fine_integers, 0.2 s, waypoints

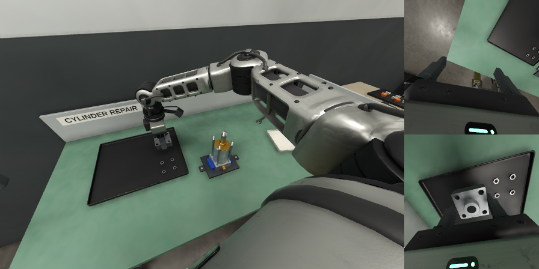R 516 -113 67, 1 0 -100, -98 22 -1, 64. L 395 257 253, 0 0 -100, 0 -100 0, 110. Base. Head -33 45. Camera 109 -44 477, 59 -39 -71, -54 -84 0
51567,-11349,6678,-19585,24502,-79,6380,39518,25717,25252,31406,9,-7,11000,0,0,0,-5752,7838

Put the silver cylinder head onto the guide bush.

48257,-14180,10729,-19571,24547,-31,5373,39486,25681,25278,31413,10,3,11000,-3,-2,1,-5735,7837
